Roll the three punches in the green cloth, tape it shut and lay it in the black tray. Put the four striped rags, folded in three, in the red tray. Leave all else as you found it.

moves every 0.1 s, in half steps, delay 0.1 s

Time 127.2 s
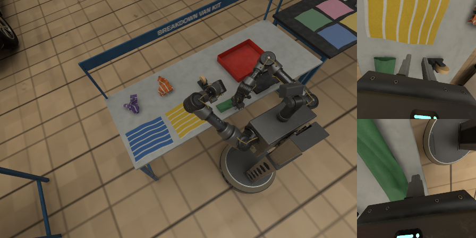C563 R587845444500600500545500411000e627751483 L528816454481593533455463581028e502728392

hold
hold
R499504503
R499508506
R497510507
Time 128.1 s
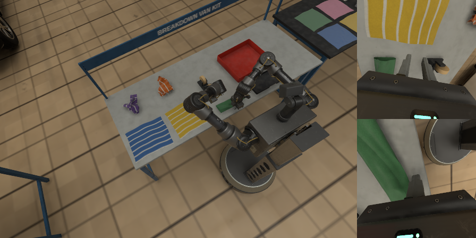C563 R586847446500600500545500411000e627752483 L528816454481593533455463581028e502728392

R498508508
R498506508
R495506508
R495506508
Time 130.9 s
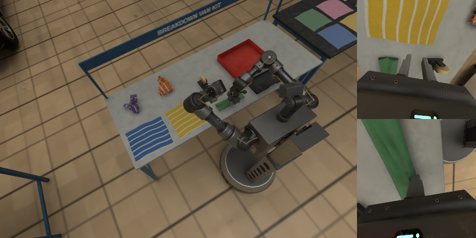C563 R581846456500600500545500411000e629752485 L528816454481593533455463581028e502728392

hold
hold
R500498500500498500510
hold
R500498500
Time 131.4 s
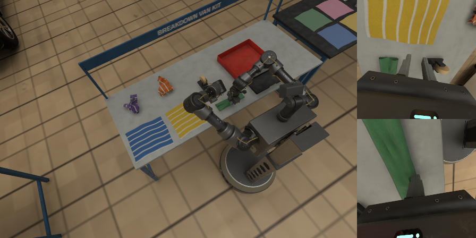C563 R581846457500600500545500411000e629752485 L528816454481593533455463581028e502728392

hold
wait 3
R502502499
R502504499
R499504503
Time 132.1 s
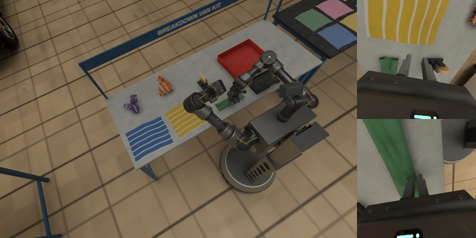C563 R581846456500600500545500411010e629752485 L528816454481593533455463581028e502728392

R499502506
R497504507
R495504510
R494502513
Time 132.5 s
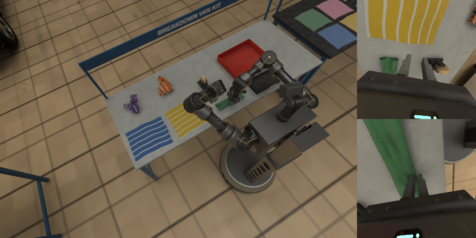C563 R581846457500600499546500411010e629752485 L528816454481593533455462581028e502728392

R494502513
R494504513
R496502512
R494502513
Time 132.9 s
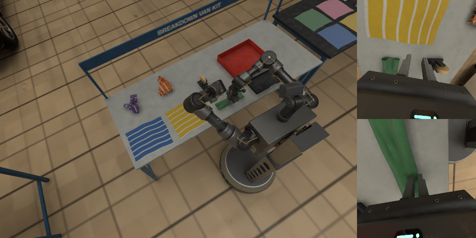C563 R579846459500600499546499411010e630752485 L528816454481593533455463581028e502728392

R494502513
R494504513
R494504513
R494502513
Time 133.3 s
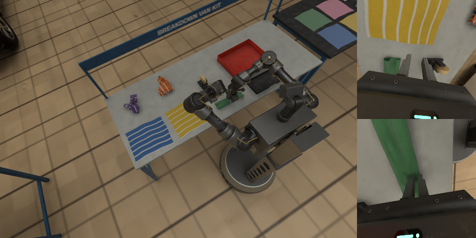C563 R578846462500600499546500411010e630752485 L528816454481593533455462581028e502728392

R494504513
R494504513
R493502512
R493502512
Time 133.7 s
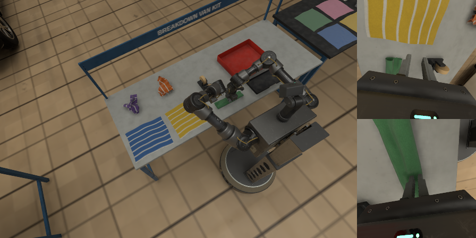C563 R577846464500600499545499411010e630752485 L528816454481593533455463581028e502728392

R494502513
R494504513
R494504513
R494502513
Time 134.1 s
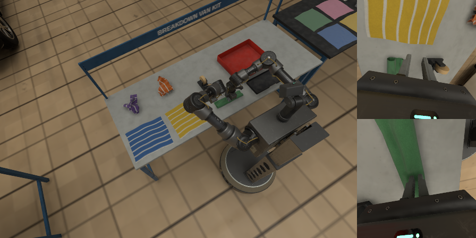C563 R576846467500600499546499411010e629753485 L528816454481593533455462581028e502728392

R494502513
R493504512
R495504510
R496502512
